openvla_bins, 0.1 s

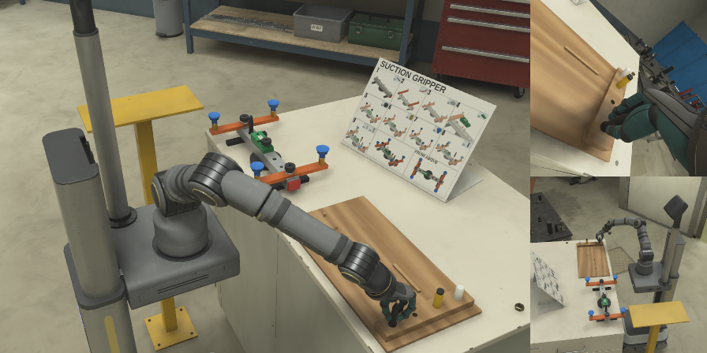R 274 294 1196, -1 82 58, 97 -13 20, 8, tips 13 28 105, 20 48 106, 5 49 105. Base. Camera 1885, 1 -82 -57

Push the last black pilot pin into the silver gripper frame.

128 128 128 128 128 128 0 128 128 128 128 128 128 128 128 128 128 128 128
